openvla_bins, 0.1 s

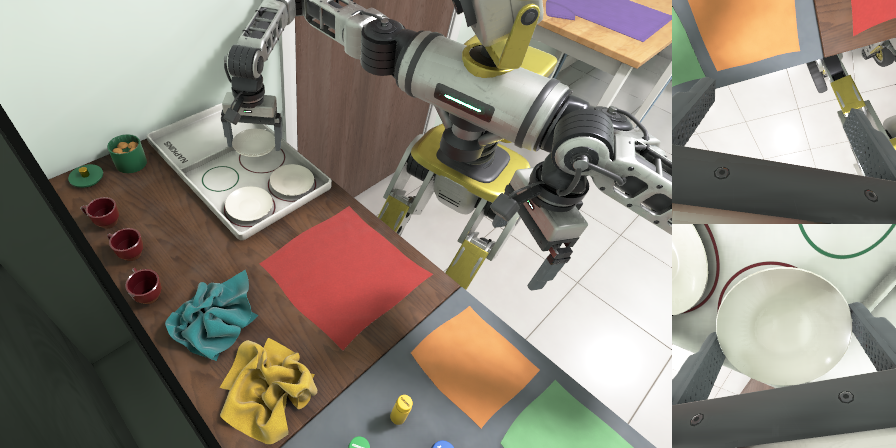R -195 -194 1059, -5 65 76, -100 -8 0, 103. L 279 40 678, -5 65 76, -21 -75 62, 110. Base. Camera 750, 5 -65 -76

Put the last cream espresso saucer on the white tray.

131 129 132 127 128 126 230 128 128 128 128 128 128 255 128 128 128
